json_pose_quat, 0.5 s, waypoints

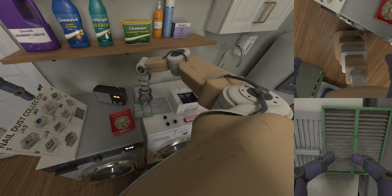R 452 -420 88, -1 0 -100, 55 83 -1, 25, tips 0 -21 146, 0 21 147. L 399 96 486, 0 0 -100, 0 -100 0, 126, tips 0 75 146, 0 -74 147. Base. Head -45 44. Camera 75 -60 644, 51 -51 -70, -71 -71 0
{"right": {"position": [0.452, -0.420, 0.088], "rotation": [0.005, -0.289, -0.957, 0.002], "gripper": 0.025, "thumb": [0.000, -0.021, 0.146], "index": [0.000, 0.021, 0.147]}, "left": {"position": [0.399, 0.096, 0.486], "rotation": [0.001, -1.000, 0.000, 0.001], "gripper": 0.126, "thumb": [0.000, 0.075, 0.146], "index": [0.000, -0.074, 0.147]}, "base": [0.000, 0.000, 0.000], "head": [-0.784, 0.769]}

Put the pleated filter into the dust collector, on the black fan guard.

{"right": {"position": [0.466, -0.399, 0.068], "rotation": [-0.003, -0.292, -0.956, -0.004], "gripper": 0.024, "thumb": [0.000, -0.020, 0.146], "index": [0.000, 0.020, 0.147]}, "left": {"position": [0.398, 0.096, 0.486]}, "head": [-0.775, 0.764]}
